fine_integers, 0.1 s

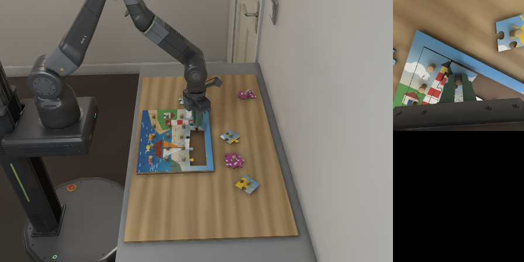R 571 -64 53, 2 1 -100, 52 -86 0, 12. Base. Camera 522 -1129 975, 3 74 -67, 100 -5 -1
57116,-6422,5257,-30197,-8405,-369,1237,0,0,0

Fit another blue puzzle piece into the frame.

57136,-6288,4782,-30206,-8402,-384,0,0,-7,-1
